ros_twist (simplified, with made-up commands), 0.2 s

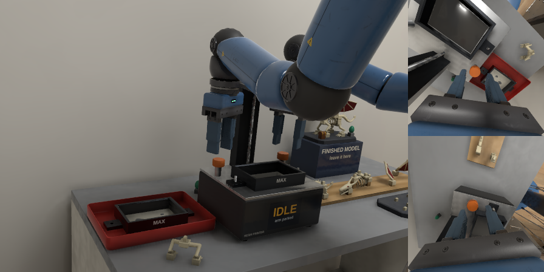R 505 -112 177, 0 2 -100, -96 -29 -1, 43. L 543 75 177, 1 0 -100, -28 96 -1, 44. Base. Camera -119 660 420, 75 -61 -24, -61 -79 7

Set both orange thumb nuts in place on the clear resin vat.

right_twist: {linear: {x: 0.028, y: -0.010, z: 0.000}, angular: {x: -0.09, y: 0.00, z: 1.08}}
right_gripper: {position: 0.043}
left_twist: {linear: {x: 0.001, y: -0.009, z: -0.002}, angular: {x: 0.00, y: 0.02, z: 0.00}}
left_gripper: {position: 0.044}
cmd_vel: {linear: {x: 0.000, y: 0.000}, angular: {z: 0.00}}
